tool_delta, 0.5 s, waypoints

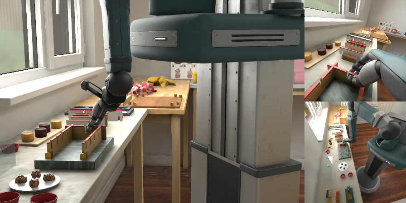R -204 286 1286, -52 84 13, 11 -8 99, 4, tips 15 36 124, 21 55 125, 3 55 125. Base. Camera 356, 0 16 99, 100 1 0

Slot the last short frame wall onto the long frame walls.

R533531468499501502506t500498500i500504500m500505500
